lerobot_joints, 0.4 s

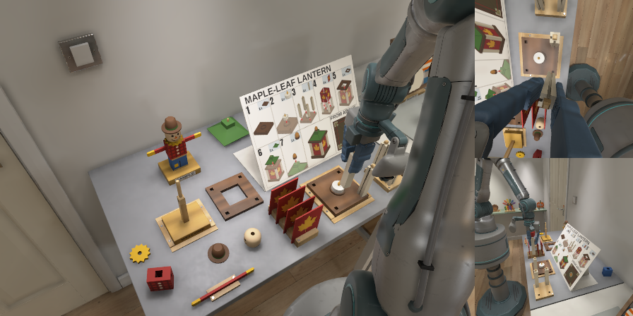R joints 49 25 122 0 33 -120, 322 -340 202, 1 0 -100, -94 33 -1, 19. Torso joints 262. Base. Camera 39 240 852, 54 -41 -73, -61 -79 -1
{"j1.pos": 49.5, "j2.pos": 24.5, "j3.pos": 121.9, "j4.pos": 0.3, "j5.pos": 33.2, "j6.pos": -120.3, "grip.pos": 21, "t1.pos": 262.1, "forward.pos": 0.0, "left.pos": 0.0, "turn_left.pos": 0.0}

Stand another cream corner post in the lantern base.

{"j1.pos": 48.1, "j2.pos": 30.0, "j3.pos": 125.7, "j4.pos": 0.4, "j5.pos": 23.5, "j6.pos": -131.3, "grip.pos": 11, "t1.pos": 262.1, "forward.pos": 0.1, "left.pos": 0.2, "turn_left.pos": 0.0}
